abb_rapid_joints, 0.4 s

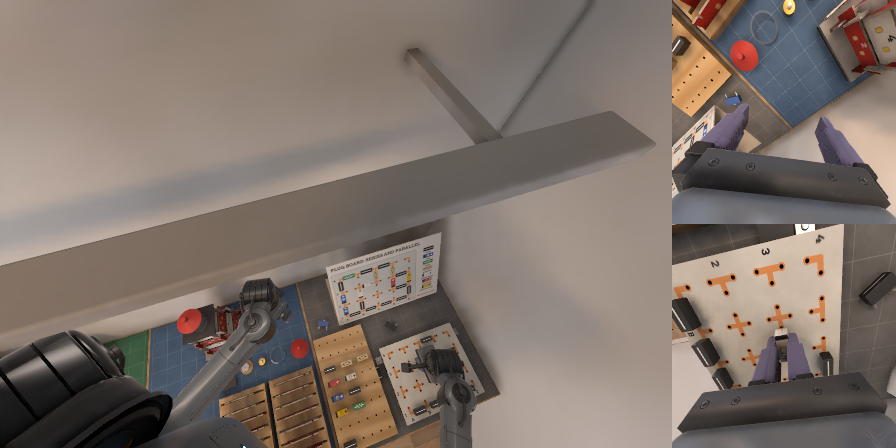R joints -3 8 -11 76 -22 -70 72, 370 -212 57, 0 0 -100, 64 77 0, 15. L joints -30 0 -3 118 42 -88 -40, 240 280 188, 0 0 -100, 0 100 0, 94. Torso joints 787. Base. Camera 216 35 1021, 42 26 -87, 54 -84 0
T_ROB_R: MoveAbsJ [-3.4,8.1,-10.8,76.4,-22.2,-70.0,72.2], vmax, fine, tool0;
T_ROB_R: g_MoveTo 15.0;
T_ROB_L: MoveAbsJ [-29.8,0.0,-3.0,118.3,42.4,-88.1,-39.8], vmax, fine, tool0;
T_ROB_L: g_MoveTo 94.0;
Set_torso [786.8];
Set_base [0.0,0.0,0.0];

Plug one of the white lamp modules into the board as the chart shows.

T_ROB_R: MoveAbsJ [-2.8,8.3,-11.5,74.7,-21.5,-68.7,72.0], vmax, fine, tool0;
T_ROB_R: g_MoveTo 0.0;
Set_base [-0.1,0.0,0.0];
